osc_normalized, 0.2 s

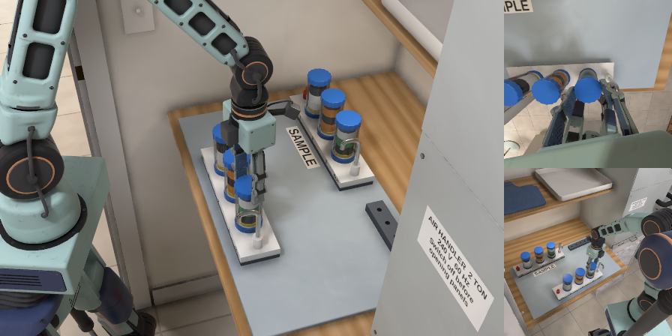R 382 155 157, 0 0 -100, 54 -84 0, 56. Base. Camera 430 -692 989, -4 73 -68, 100 6 1

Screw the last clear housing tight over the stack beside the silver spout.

[0.006, 0.001, 0.000, -0.002, 0.000, -0.025, 0.26, 0.000, 0.000, 0.000]
